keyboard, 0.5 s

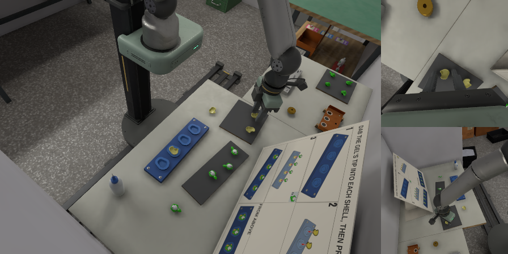R 290 610 512, -1 100 0, 10 0 -100, 35. Base. Camera 636, 8 81 58, 99 -10 0

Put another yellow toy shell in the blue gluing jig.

> f3 x16
